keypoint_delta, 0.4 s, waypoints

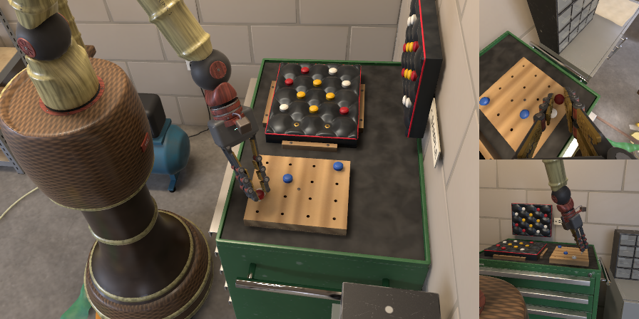R -52 828 663, 26 87 -43, -86 1 -50, 22. Camera 899, -8 74 67, 99 11 0

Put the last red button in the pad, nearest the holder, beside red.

R582489615506500518553499531
